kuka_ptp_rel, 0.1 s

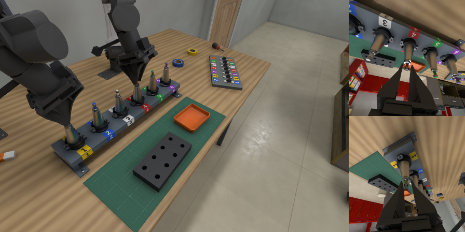R joints 29 -1 101 62 74 -38, 323 -129 144, 14 40 -91, -94 34 0, 21. L joints 37 4 95 62 107 40, 343 113 144, 42 4 -90, -10 100 0, 21. Camera 686 -269 472, -32 65 -69, 85 52 9

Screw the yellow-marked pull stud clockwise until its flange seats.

R: PTP_REL {A1 -0.71, A2 2.27, A3 -2.62, A4 4.00, A5 -2.35, A6 -11.17}
R: GRIP(0.4)
L: PTP_REL {A1 0.56, A2 2.45, A3 -2.97, A4 4.63, A5 2.47, A6 10.90}
L: GRIP(16.2)
